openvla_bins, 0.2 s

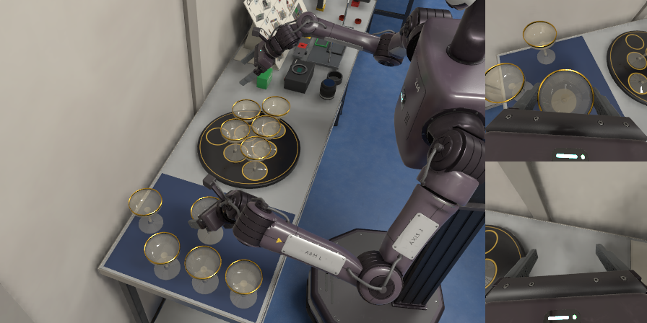R 6 -325 1690, -69 44 57, 4 -76 64, 110. L -93 133 1233, -47 14 87, 70 -54 46, 91. Camera 1178, 1 -64 -76

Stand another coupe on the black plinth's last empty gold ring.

128 128 128 128 128 128 255 126 115 121 128 128 128 190
